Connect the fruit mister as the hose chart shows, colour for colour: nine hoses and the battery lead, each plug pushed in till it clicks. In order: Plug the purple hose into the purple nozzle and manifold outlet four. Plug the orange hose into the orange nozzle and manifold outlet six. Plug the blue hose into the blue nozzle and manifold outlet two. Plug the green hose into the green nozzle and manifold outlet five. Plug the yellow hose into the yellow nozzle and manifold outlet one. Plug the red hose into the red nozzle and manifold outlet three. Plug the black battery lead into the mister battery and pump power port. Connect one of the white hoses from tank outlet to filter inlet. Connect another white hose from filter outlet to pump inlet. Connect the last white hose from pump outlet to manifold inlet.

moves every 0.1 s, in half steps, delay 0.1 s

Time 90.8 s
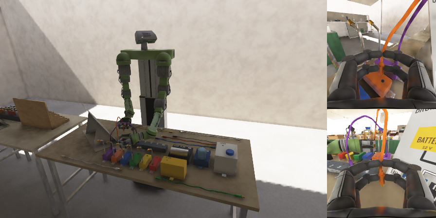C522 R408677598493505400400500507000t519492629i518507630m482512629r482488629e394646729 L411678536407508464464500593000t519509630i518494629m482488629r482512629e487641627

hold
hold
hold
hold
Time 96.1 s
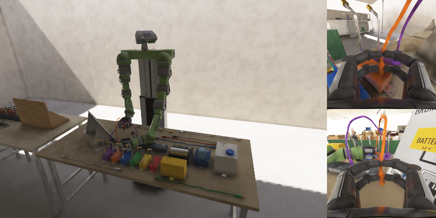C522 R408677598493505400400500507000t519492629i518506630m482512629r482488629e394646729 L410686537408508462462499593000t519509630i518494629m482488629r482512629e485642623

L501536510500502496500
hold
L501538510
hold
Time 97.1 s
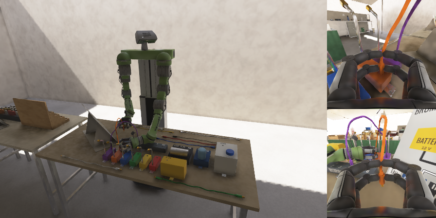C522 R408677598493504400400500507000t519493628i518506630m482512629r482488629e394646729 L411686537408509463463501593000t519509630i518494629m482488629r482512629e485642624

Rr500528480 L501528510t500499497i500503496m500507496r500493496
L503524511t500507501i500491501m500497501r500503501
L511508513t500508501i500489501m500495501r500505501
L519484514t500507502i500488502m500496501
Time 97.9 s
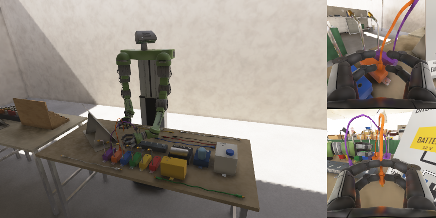C522 R408677598493505400400500507000t519493628i518505630m482512629r482489629e394646730 L422679543408513463462500593020t518517631i518482631m482483631r482517630e492643637

L595496537i500502500
L596498535r500499500
L594496529
R503498502 L588490521501500498500t500503500i500497500m500497500r500504501
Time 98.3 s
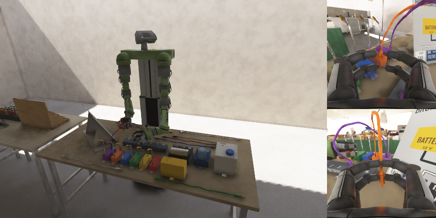C522 R408677597493505400400500507000t519493628i518505630m482512629r482489629e394646729 L438678548408513462462499592017t518517631i518483631m482483631r482515630e496645644

R510494499 L564484495512486491500t500504500i500496500m500496500r500509501
R516492493501500498500 L532476463524468484500i500496500m500496500r500509501
R518492485499500497500 L499470441525454478500r500504500
R520490482e499504486 L482472437522446476500r500500499e482462522
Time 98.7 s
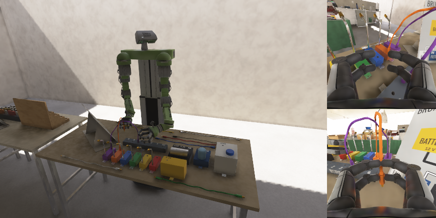C522 R411676596493505400400501507000t519493628i518505630m482512629r482489629e393645727 L449674543419527448444492582025t518520631i518479631m482480631r482522631e497641651

R523488477499500497500 L476476439508440479500r500499500
R527486472498500496500 L479482445491438488500r500499500
R530486467498500496500 L492500479477442500500
R529488464499500497500 L508516517464446509500
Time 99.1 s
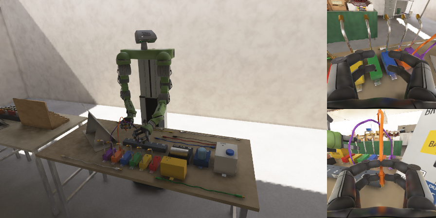C522 R415674591493504400400503507000t519493628i518505630m482512629r482489629e393647722 L446670531446534423418498557026t518521631i518479631m482479631r482521631e495637653

R525490459 L522532556463450510500
R517494457 L532536583469456509500
R506500455 L540530607479470504500
R501506456 L546524621487482502500
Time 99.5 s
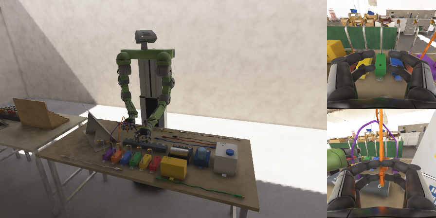C522 R419672582493503400400504507000t519493628i518505630m482512629r482489629e396648714 L452676543473512405404502528026t518521631i518479631m482479631r482521631e496643667

R498510461 L547518627
R497512466 L546516631
R497516475 L546510631
R498516480e506502487 L541504617e566488587
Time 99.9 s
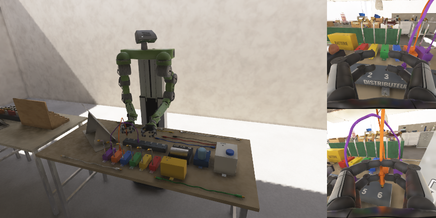C522 R419675573493503400400504507000t519493628i518505630m482512629r482489629e400651705 L463679571478509403403502523026t518521631i518479631m482479631r482520631e510640693

R499518483e505498489 L535506601e567494571
R499516486e505498489 L529506583e563492550
R499514490 L523504566
R498512492 L518504548
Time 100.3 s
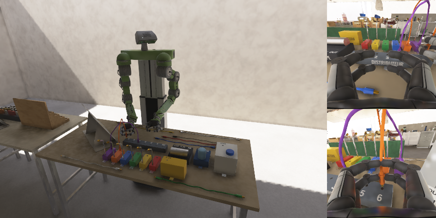C522 R419679570493504400400504507000t519493628i518505630m482512629r482489629e401651702 L469680589477509403403502523026t518521631i518479631m482479631r482521631e523638705

L511502528
L503502511
hold
hold
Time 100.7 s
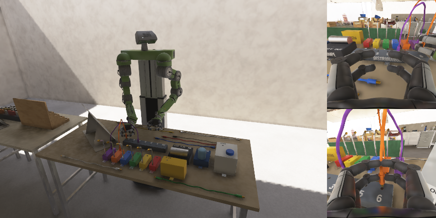C522 R419679569493504400400504507000t519493628i518505630m482512629r482489629e401652701 L470680593477508403403502523026t518521631i518479631m482479631r482521631e526636705

L500500500
hold
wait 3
R500504500
R502508497
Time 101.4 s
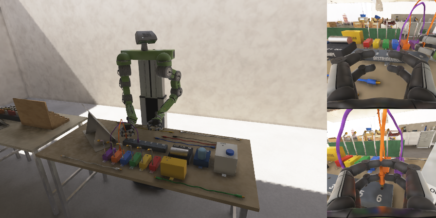C522 R419680569493504400400504507000t519493628i518505630m482512629r482489629e401652701 L471680592477508403403503523026t518521631i518479631m482479631r482521631e526636705

R502512497
R501512498
R500516500
R500514500
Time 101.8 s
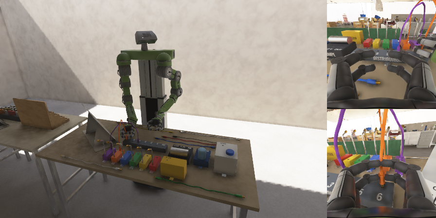C522 R419682568493504400400504507000t519493628i518505630m482512629r482489629e402653700 L471680592477508403403503523026t518521631i518479631m482479631r482521631e526636705

R499516502
R499518502502500501500
R500520500
R498520499
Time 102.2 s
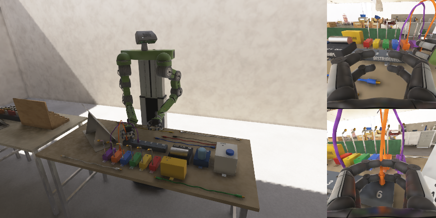C522 R419684569493504400400503507000t519493628i518505630m482512629r482489629e402654699 L471680593477508403403503523026t518521631i518479631m482479631r482521631e526636705

R497520501503498499500
R497524501504498500500
R499526502504498500500
R499528502504498500500
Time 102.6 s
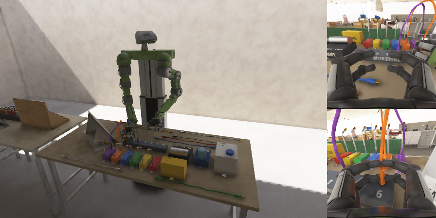C522 R419684568494504400400503506000t519493629i518505630m482512629r482489629e402654699 L471680593477508403403503523026t518521631i518479631m482479631r482521631e526636705

hold
R498530503505500499500
R498530503507500500500
R498532503506498501500
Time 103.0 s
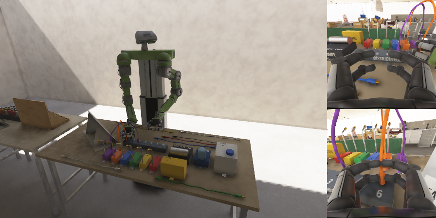C522 R419685569494507400400504506000t519493628i518505630m482512629r482489629e402653699 L471680593477508403403503523026t518521631i518479631m482479631r482521631e526636705

hold
hold
R497518501i500474478m500474482r500527481
R498512499t500511493i500481485m500480488r500521487
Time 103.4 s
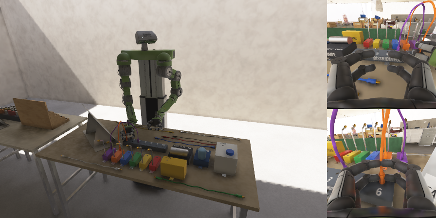C522 R419686569495507400400503505000t519493628i518505630m482512629r482489629e402653699 L471680593477508403403503523026t518521631i518479631m482479631r482521631e526636705

Rt500500499i500497496m500493497r500507497
R499512502t500492502i500509500m500503501r500496501 L497498498
R500506516t500491502i500511500m500504501r500495501 L483488497501506498500
R500500531t500491503i500512500m500504501r500495501 L468476495502514497500
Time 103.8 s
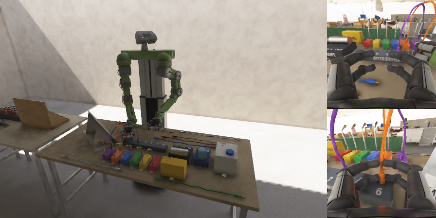C522 R419686570495508400400503505009t518486630i518511630m482515630r482486630e402653700 L469679593476509403403503524026t518521631i518479631m482479631r482521631e527636705

R502490550t500496501i500510500m500503501 L452460494500520496500
R500480561500500500500i500505500 L440448499499524495500
R484478553t500497500i500504500m500504500r500496500 L426436495495532490500
R468486537499498502500i500501500 L419430491493536489500
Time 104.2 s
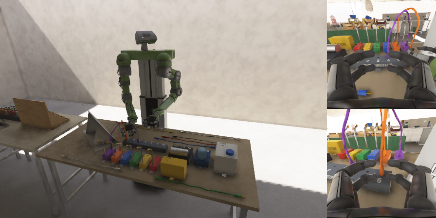C522 R419683580495509401400503505022t519482631i518520630m482518631r482482631e398649710 L457669591460509409409508540026t518521631i518479631m482479631r482521631e525636706

R468496518502494508500 L433442487497530486500e471510498
R476500504505490515500 L459464491501520491500
R482502499506486520500 L480484497500510496500
R483500497506484520500
